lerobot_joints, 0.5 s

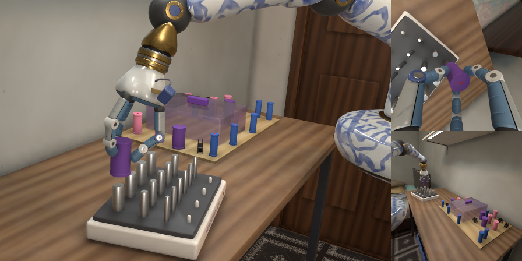R joints -55 64 -10 43 21 54 15, 487 593 166, 12 37 -92, 86 42 28, 34, tips 0 -25 146, 21 12 146, -22 12 146. Torso joints 544. Base. Camera 36 1164 445, 45 -84 -31, -87 -49 6
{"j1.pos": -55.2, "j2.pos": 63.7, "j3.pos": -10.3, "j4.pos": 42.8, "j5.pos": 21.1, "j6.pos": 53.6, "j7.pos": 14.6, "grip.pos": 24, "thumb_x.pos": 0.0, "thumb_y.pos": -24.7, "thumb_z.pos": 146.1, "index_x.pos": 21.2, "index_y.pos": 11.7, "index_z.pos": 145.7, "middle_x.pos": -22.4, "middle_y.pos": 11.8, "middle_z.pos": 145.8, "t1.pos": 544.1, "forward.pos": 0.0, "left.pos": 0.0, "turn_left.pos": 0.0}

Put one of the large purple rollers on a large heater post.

{"j1.pos": -55.5, "j2.pos": 66.2, "j3.pos": -10.9, "j4.pos": 41.0, "j5.pos": 20.3, "j6.pos": 52.9, "j7.pos": 15.1, "grip.pos": 13, "thumb_x.pos": 0.0, "thumb_y.pos": -15.0, "thumb_z.pos": 142.4, "index_x.pos": 10.9, "index_y.pos": 5.1, "index_z.pos": 141.6, "middle_x.pos": -10.3, "middle_y.pos": 4.4, "middle_z.pos": 140.7, "t1.pos": 544.1, "forward.pos": 0.2, "left.pos": 0.1, "turn_left.pos": 0.0}
